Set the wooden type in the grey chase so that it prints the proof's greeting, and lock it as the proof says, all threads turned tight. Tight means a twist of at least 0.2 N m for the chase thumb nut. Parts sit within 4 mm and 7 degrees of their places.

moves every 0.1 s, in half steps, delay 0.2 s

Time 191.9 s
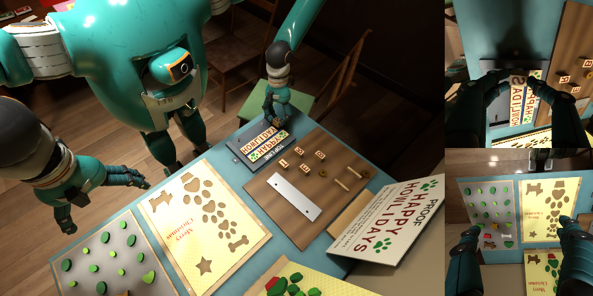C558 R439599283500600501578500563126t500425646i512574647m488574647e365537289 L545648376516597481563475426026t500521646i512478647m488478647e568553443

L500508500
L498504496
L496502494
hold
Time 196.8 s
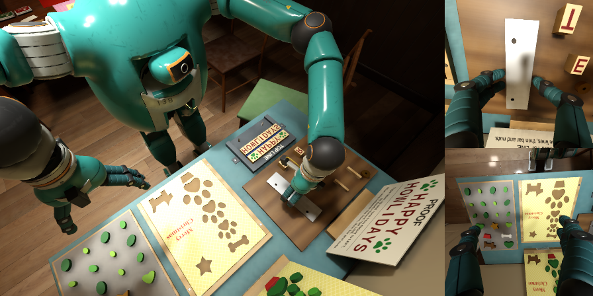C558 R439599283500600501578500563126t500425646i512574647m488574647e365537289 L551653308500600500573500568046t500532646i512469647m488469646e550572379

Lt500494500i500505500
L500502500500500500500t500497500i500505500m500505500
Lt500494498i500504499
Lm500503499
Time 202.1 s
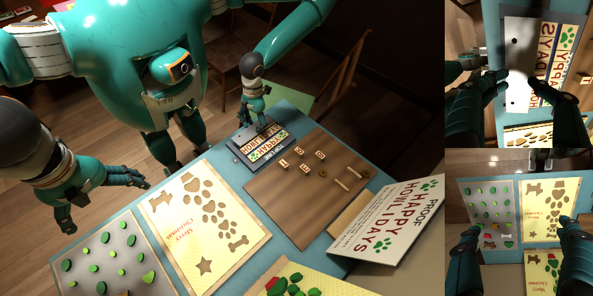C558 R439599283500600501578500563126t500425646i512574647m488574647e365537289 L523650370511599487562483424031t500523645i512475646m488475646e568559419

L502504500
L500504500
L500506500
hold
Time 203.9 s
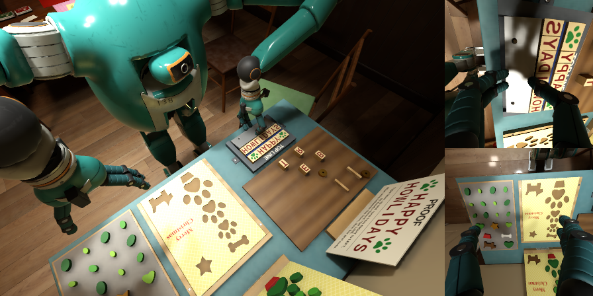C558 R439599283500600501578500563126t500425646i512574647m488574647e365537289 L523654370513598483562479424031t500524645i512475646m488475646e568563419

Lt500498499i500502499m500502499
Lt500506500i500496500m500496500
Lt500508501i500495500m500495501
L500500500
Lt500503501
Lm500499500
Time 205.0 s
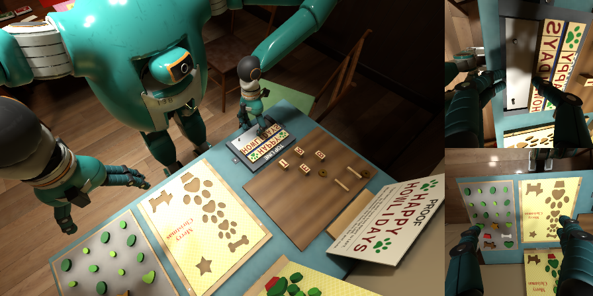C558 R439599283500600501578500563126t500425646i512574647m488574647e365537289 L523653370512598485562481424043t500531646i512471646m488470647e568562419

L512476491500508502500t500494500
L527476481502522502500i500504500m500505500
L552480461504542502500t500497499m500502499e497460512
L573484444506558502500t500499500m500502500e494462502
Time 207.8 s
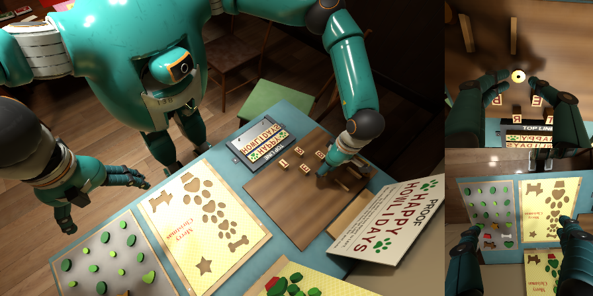C558 R439599283500600501578500563126t500425646i512574647m488574647e365537289 L577654327500600500422500437031t500525646i512477646m488476647e560569394

Li500504500m500505500
L500502500500502500500t500494500i500504500m500505500
Lt500494500i500504500m500505500
Lt500494500i500504500m500505500
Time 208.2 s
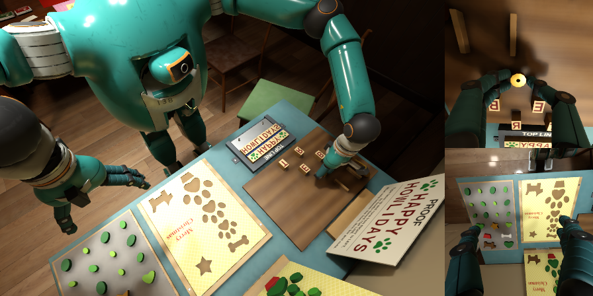C558 R439599283500600500578500563126t500425646i512574647m488574647e365537289 L577656327500600500423500437024t500520646i512479646m488480647e560570394

Lt500499500i500501500m500505500
Lt500497498i500502499m500502499
Lt500493497i500504499m500504498
Lt500490496i500506498m500506497
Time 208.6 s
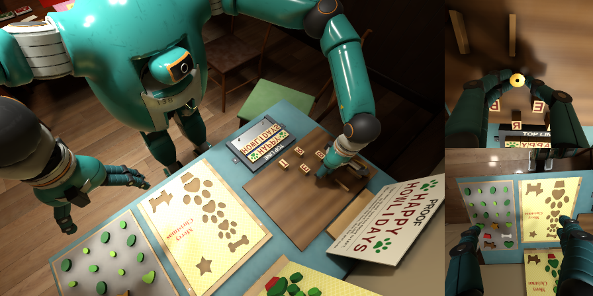C558 R439599283500600501578500563126t500425646i512574647m488574647e365537289 L577656327500600500422500437019t500518646i512481647m488483647e560570394

L500498500
L500490500i500506498
L500478500
L500466500
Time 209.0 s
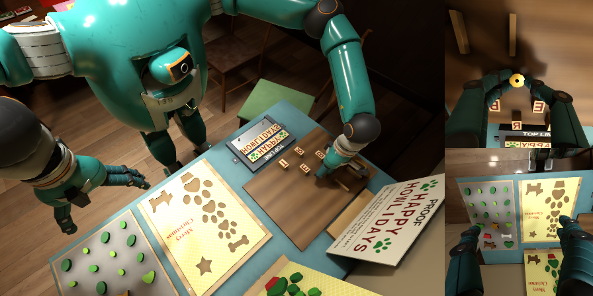C558 R439599283500600501578500563126t500425646i512574647m488574647e365537289 L577656327500600500422500437017t500516645i512481646m488483646e560570394

L498460500500498500500
L492466502500490500500
L480476509500476500500
L461482520500454500500
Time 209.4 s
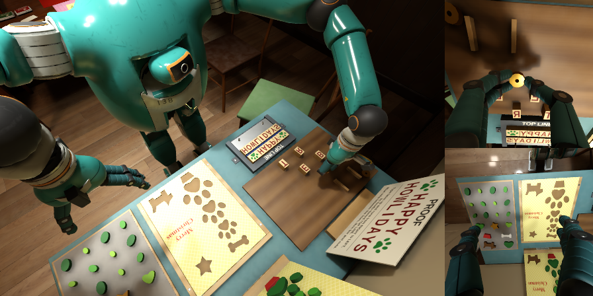C558 R439599283500600500578500563126t500425646i512574647m488574647e365537289 L577649328500600500423500436017t500516645i512481646m488483646e561566395

L445486529500434500500
L432488536500418500500
L426490538500410502500
L424494540500408502500e503466522
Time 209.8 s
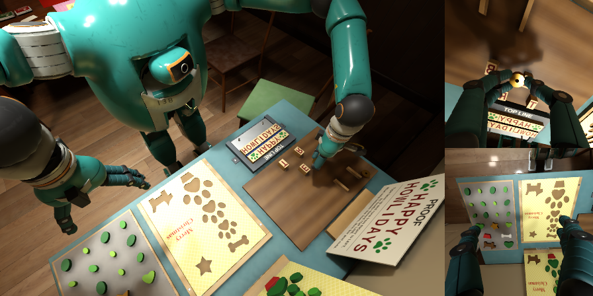C558 R439599283500600501578500563126t500425646i512574647m488574647e365537289 L565645334500600500461500408017t500516645i512481646m488483646e563559402

L422496540500406500500
L424496538500406500500
L424500538502406502500
L424500540502406502500
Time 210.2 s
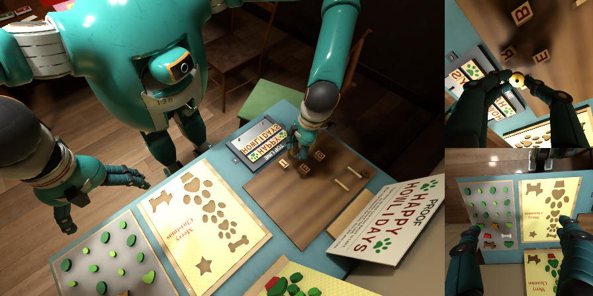C558 R439599283500600501578500563126t500425646i512574647m488574647e365536289 L549644342501600499529499404017t500516645i512481646m488483646e564552407

L424500540500408502500e496482498
L424502540500408502500
L426504538502410500500
L426504536502410500500
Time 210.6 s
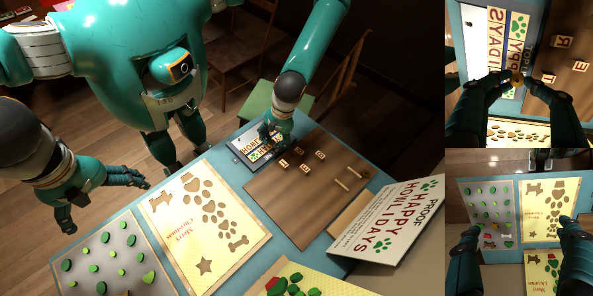C558 R439599283500600501578500563126t500425646i512574647m488574647e365537289 L534644350500600500578500438017t500516645i512481646m488483646e564549407

L426506538500410502500
L430506538500412502500e493504478
L442508531502428502500e491504476
L459508520502448500500
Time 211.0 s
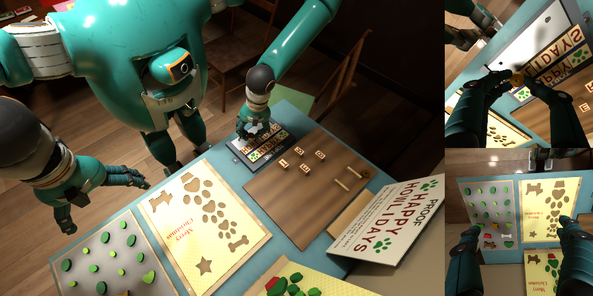C558 R439599283500600501578500563126t500425646i512574647m488574647e365537289 L518645358500600499600500499017t500516645i512481646m488483646e563549404

L477510511500470500500
L492518506
L500518500
L500514498
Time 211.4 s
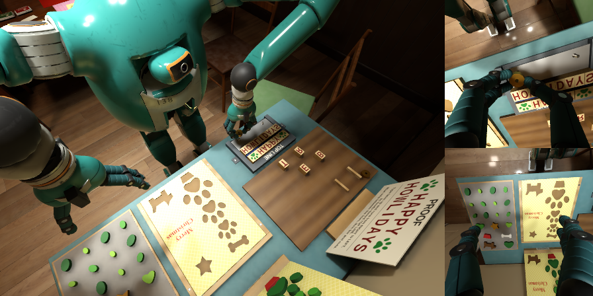C558 R439599283500600501578500563126t500425646i512574647m488574647e365536289 L510648362500600500595500532017t500516645i512481646m488483646e561551400

L500510500
hold
hold
L500500500
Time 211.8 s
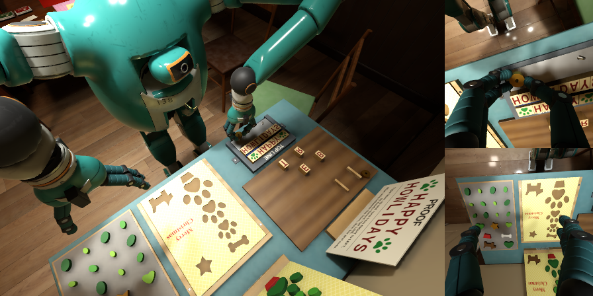C558 R439599283500600501578500563126t500425646i512574647m488574647e365536289 L510651362500600500595500532017t500516645i512481646m488483646e561553399

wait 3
L502504498
L504506496
L502506496
L500504498
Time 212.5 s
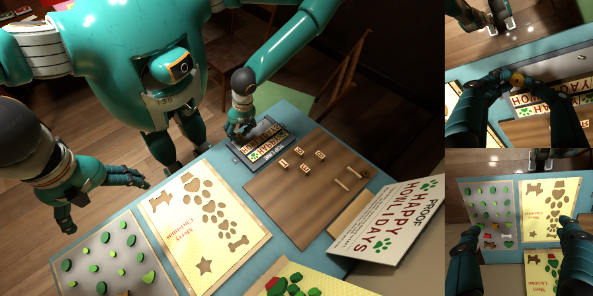C558 R439599283500600500578500563126t500425646i512574647m488574647e365536289 L511651362500600500595500532017t500516645i512481646m488483646e561554399

L500504500i500507498
L500506500
L500506500
L500506500
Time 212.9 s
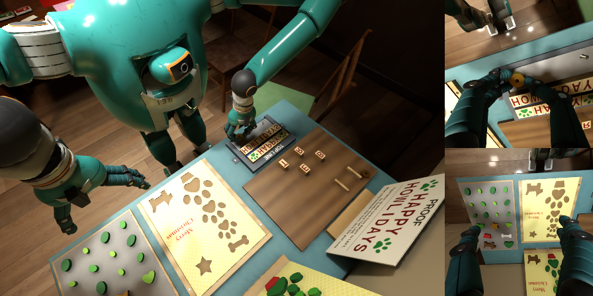C558 R439599283500600500578500563126t500425646i512574647m488574647e365536289 L511652361500600500595500532017t500516645i512482646m488483646e561555399

L500504500
hold
hold
L500504500
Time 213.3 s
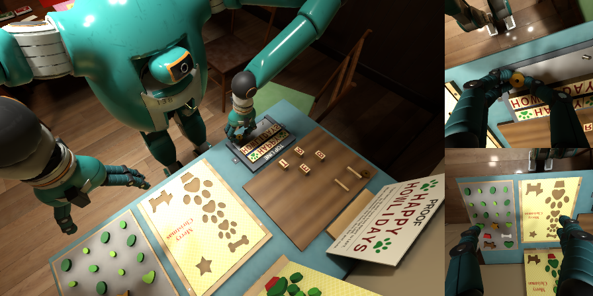C558 R439599283500600501578500563126t500425646i512574647m488574647e365536289 L511653361500600500595500532017t500516645i512482646m488483646e561555398

L500506500
L500506500
L500506500500504500500
L498504500500532500500e496494492
L498502500500566500500
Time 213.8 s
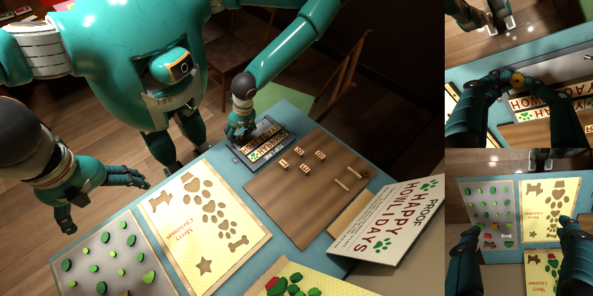C558 R439599283500600501578500563126t500425646i512574647m488574647e365536289 L511655361500600500595500531017t500516645i512482646m488483646e561556398

L498502498500592500500e493484486
L498502498500608500500
L498502500500614500500e491482486
L500502500498616500500
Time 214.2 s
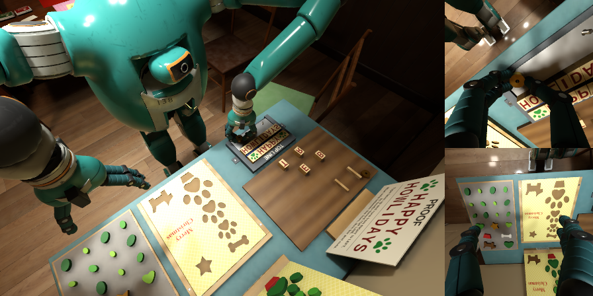C558 R439599283500600501578500563126t500425646i512574647m488574647e365537288 L511655361500600500598500479017t500517645i512482646m488483646e560553396

L500502500498616500500e487482487
L498502500500616500500
L500502502500616500500e487482485
L500502502500616500500
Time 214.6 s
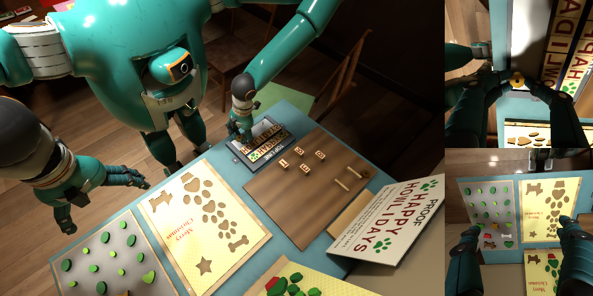C558 R439599283500600500578500563126t500425646i512574647m488574647e365537289 L510655360500600499547500412017t500517645i512482646m488483646e557549393

L500502502500614500500e485482487
L500502502498614500500
L500502502498616500500e485482487
L502504502500618500500
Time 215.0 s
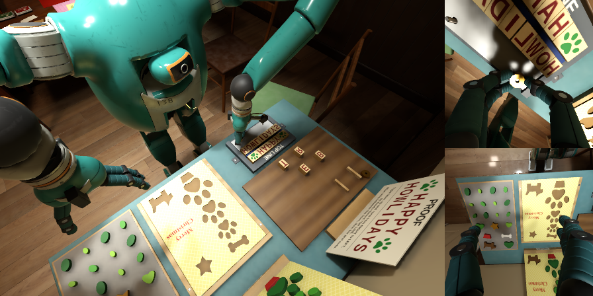C558 R439599283500600500578500563126t500425646i512574647m488574647e365536289 L510655361500600500465500406017t500517645i512482646m488483646e555545391

L502502502500616500500e485482485
L502502502498616500500
L502502502498614500500e481482485
L502502502498614500500
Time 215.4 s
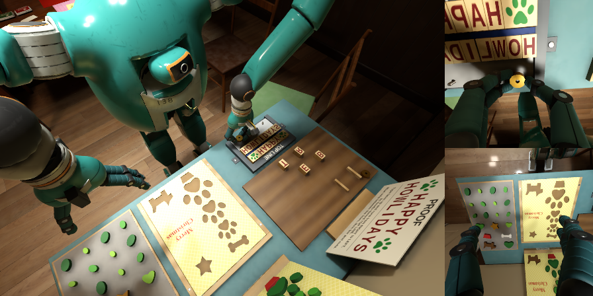C558 R439599283500600501578500563126t500425646i512574647m488574647e365537289 L509655361500600500406500467017t500517645i512482646m488484646e552541387

L502502500500614500500e498500498
L502502500500618500500
L502502500498616500500e502502500
L502502500498616500500e504504502
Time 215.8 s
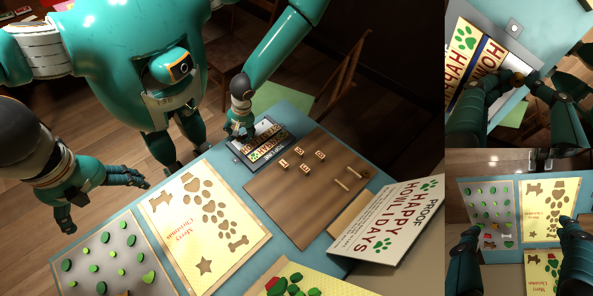C558 R439599283500600501578500563126t500425646i512574647m488574647e365537289 L510655361500600501413500550017t500517645i512482646m488484646e550540386

L502502500500614500500
L502502500500614500500e502504504
L502502500500614500500
L502502500498614502500
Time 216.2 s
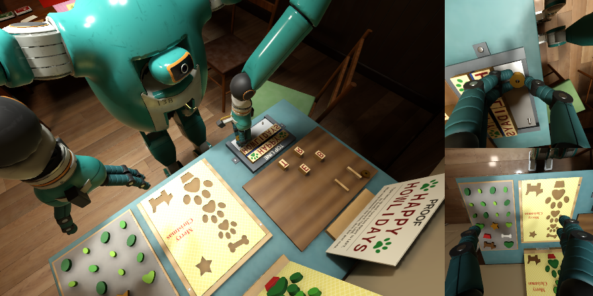C558 R439599283500600500578500563126t500425646i512574647m488574647e365537289 L510655362501600500482500598017t500517645i512482646m488484646e550540387

L500504498500602502500
L500502500500582500500
L500502500500548500500
hold
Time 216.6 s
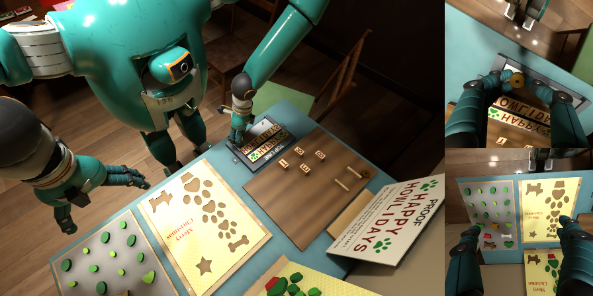C558 R439599283500600501578500563126t500425646i512574647m488574647e365536289 L510655361500600500551500586017t500517645i512482646m488483646e549538386

L500502500500502500500
hold
Lt500494498i500505498m500504499
L498502500500500500500t500498500i500502500m500501500
Lt500501500i500499500m500499500
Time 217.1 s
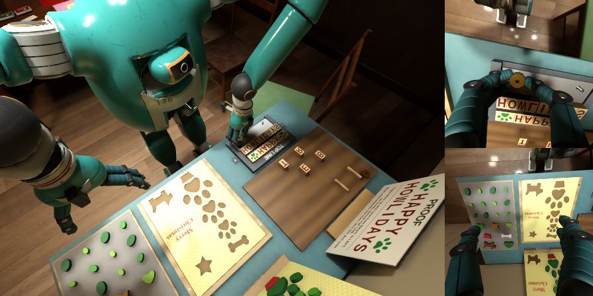C558 R439599283500600501578500563126t500425646i512574647m488574647e365536289 L510655361500600500568500573018t500517646i512482646m488483646e548537385

Lt500502500i500498500m500498500
L500502502500494500500t500502500i500498500m500498500
L500494500500466500500i500498500m500498500
L500488500500434500500e509498512
L500486500500412500500t500502500i500501500e509498512
L498486500502396500500i500501500e513502515
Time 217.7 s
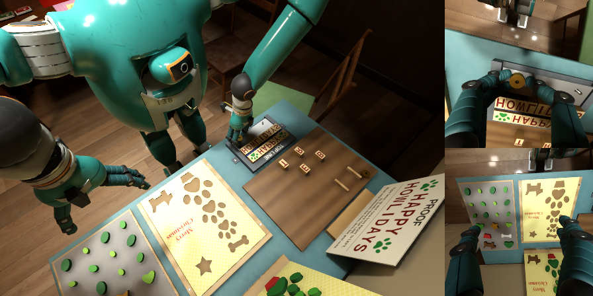C558 R439599283500600500578500563126t500425646i512574647m488574647e365536289 L510654361500600500555500584022t500520646i512480646m488481646e549538386

L498486500502390500500e513506515
L498490500500390500500i500499501e511506513
L498498500500392500500e511512509
L498498498500390500500m500499501
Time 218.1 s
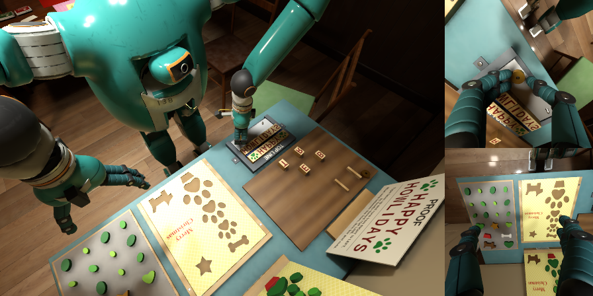C558 R439599283500600500578500563126t500425646i512574647m488574647e365537289 L510651361500600500481500598024t500521646i512480646m488480646e552538389

L500500498502390500500e510514507
L500500498502390500500
L500500498500388500500
L500500500500390500500e508512508
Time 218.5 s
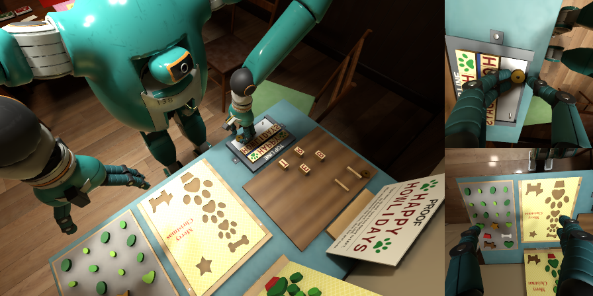C558 R439599283500600501578500563126t500425646i512574647m488574647e365537289 L510651361500600500421500561025t500521646i512479647m488479647e554541391

L500502500500390500500
L500500498502390500500
L500500498502390500500e506512506
L500500498500390500500
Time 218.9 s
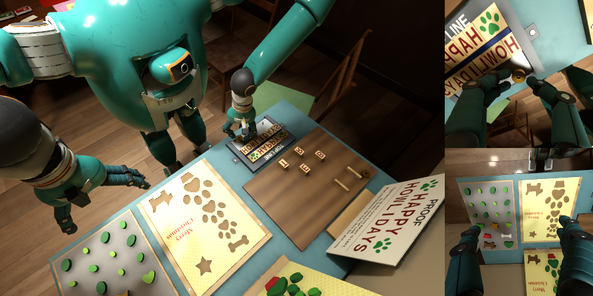C558 R439599283500600501578500563126t500425646i512574647m488574647e365537289 L510651361500600500404500472025t500521646i512479647m488479647e557545393

L500500498500390498500e506512506
L502502500502390500500
L502500498502388500500e506512508
L502500500500390500500
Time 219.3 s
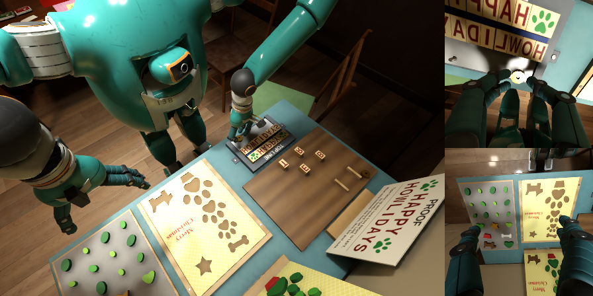C558 R439599283500600500578500563126t500425646i512574647m488574647e365537289 L510651361500600500455500411025t500521646i512479647m488479647e558548395

L500500500500390500500e506510508
L500502502502390500500
L502504500500390500500
L502508500500390500500e508518508
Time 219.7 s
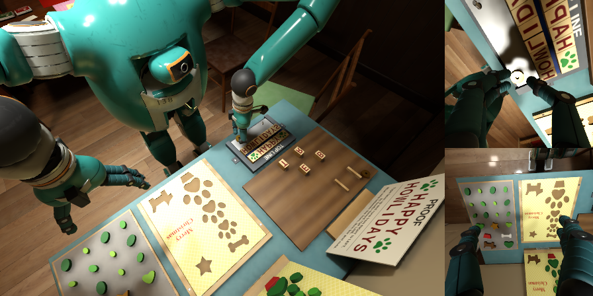C558 R439599283500600501578500563126t500425646i512574647m488574647e365536289 L510651361500600500526500403025t500521646i512479647m488479647e559550396

L500510502500390500500e506518504
L500512502502392500500e506522504
L500512502502402500500e506522506
L500508500500420500500t500495500i500505500m500505500e504516506
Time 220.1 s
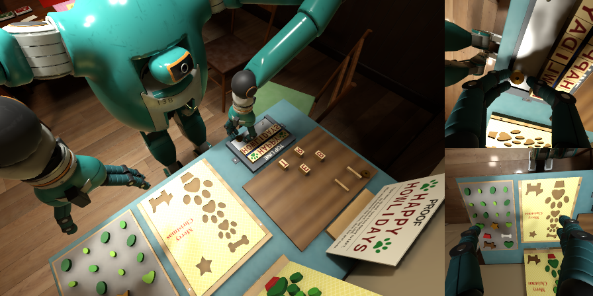C558 R439599283500600501578500563126t500425646i512574647m488574647e365537289 L510653361500600500593500463025t500521646i512479647m488479647e561555398

L500504500500454500500i500506500m500506500
Lt500495500i500506500m500506500
Lt500499499i500502499m500502499
L500500500500506500500t500495498i500504498m500503498
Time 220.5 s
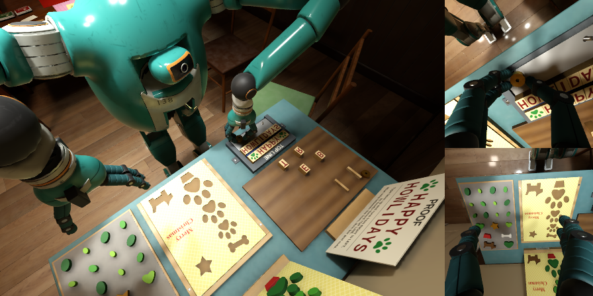C558 R439599283500600500578500563126t500425646i512574647m488574647e365536289 L511654361500600500600500509020t500519646i512481647m488482647e562557399

L500500500500532500500t500492497i500507497m500505498
L500500500500564500500t500490496i500508497m500507497
L500500500500590500500t500492497i500507498m500506498e493484490
L500500500498604500500t500494498i500506498m500504499
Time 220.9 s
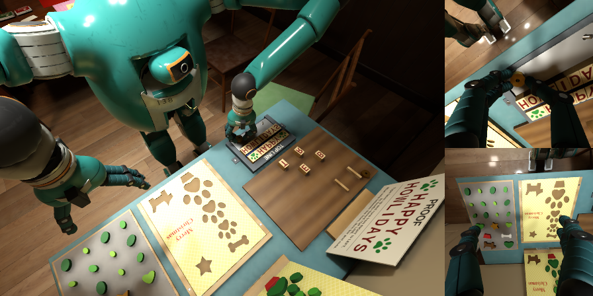C558 R439599283500600501578500563126t500425646i512574647m488574647e365537289 L511654361500600500600500493018t500518645i512482647m488484647e561557398

L500500500498610500500e491480488
L500500500500612500500
L500500500500612500500t500493497m500505498
L500500500500612500500t500492497i500507498m500506498e489482489
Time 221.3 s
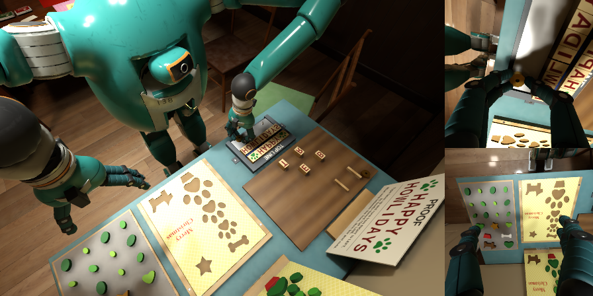C558 R439599283500600501578500563126t500425646i512574647m488574647e365537289 L510654361500600500566500425017t500517645i512482647m488483647e560553396

L500500500498614500500t500491497i500508498m500507498
L500500500498612500500m500506498e489480489
L500500502500612500500
L500500500500612500500e487482487
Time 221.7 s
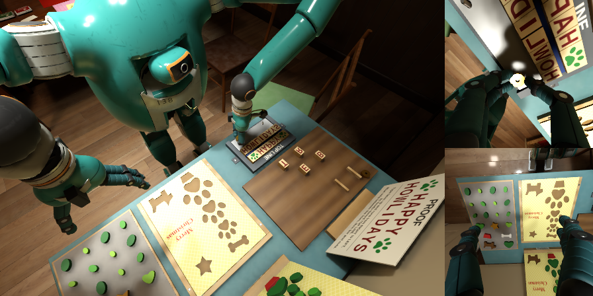C558 R439599283500600500578500563126t500425646i512574647m488574647e365537289 L510654361499600500487500401017t500517645i512483647m488484646e557549393

L502500500498612500500
L502500500498612500500e487482489
L500500500498612500500
L500500500498612500500e487482487
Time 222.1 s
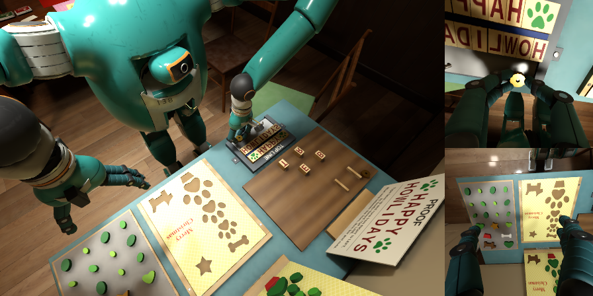C558 R439599283500600500578500563126t500425646i512574647m488574647e365537289 L510654361500600500417500444017t500518646i512483647m488484646e555545391

L502500500500614500500t500492497i500506498m500504499
L502500500500614500500t500493497i500505498
L502500500498612500500t500492497i500506498e483480489
L500500502498614500500t500490497m500505499
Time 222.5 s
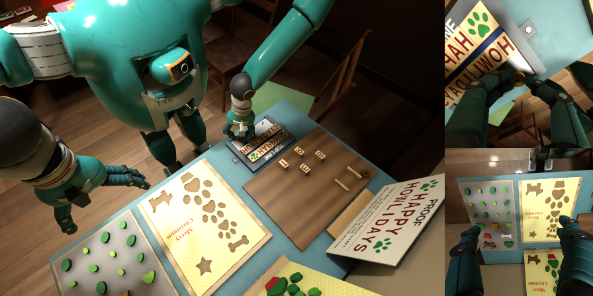C558 R439599283500600501578500563126t500425646i512574647m488574647e365537288 L510654361500600500401500514017t500518646i512483647m488484646e553543389

L500500500500612500500
L502500500500614500500t500492497m500504499e502502502
L502500500500614502500t500494498i500505499m500504499
L502502500500612502500t500492497i500506498e504504504
